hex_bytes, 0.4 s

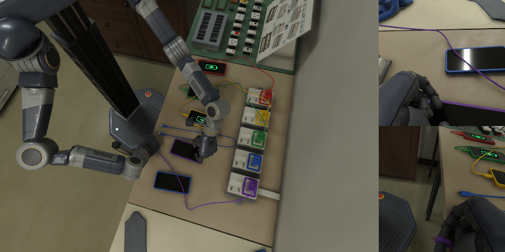R -235 926 273, -30 93 22, 59 0 81, 0, tips 19 36 106, 20 54 107, 7 46 62, -10 43 56, -22 42 51. L -9 868 222, -44 89 8, -18 -18 97, 11, tips 17 -29 106, 18 -65 108, 7 -44 74, -10 -41 66, -21 -39 59. Base. Camera 920, -4 93 36, 100 4 0

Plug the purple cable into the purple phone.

7FE80581480280280CFC97FE75E84D7F289984F800800800800800800800800800800800800800800800E2C800800800800800800800800800800800800800800800800800800
